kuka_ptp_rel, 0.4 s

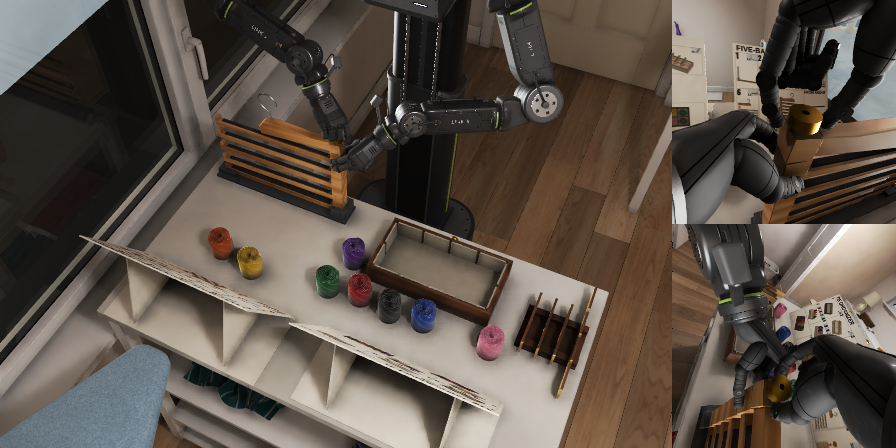R joints 90 38 -115 121 50 -37 43, 415 -19 275, 0 1 -100, 50 87 1, 16, tips 5 20 105, 21 60 105, 5 38 58, -8 35 53, -18 33 48. L joints 15 35 -56 115 12 -36 87, 418 -17 209, 0 -77 -64, -100 0 0, 23, tips 12 -20 104, 19 -55 106, 6 -55 105, -9 -36 47, -18 -35 43. Torso joints 939. Base. Camera 1435 551 1463, -53 -30 -79, -46 89 -4

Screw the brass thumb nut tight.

R: GRIP(0.0)
R: SET_thumb({thumb_x 8.8, thumb_y 16.5, thumb_z -1.2})
R: SET_index({index_x -6.2, index_y -16.2, index_z -3.9})
L: GRIP(8.3)
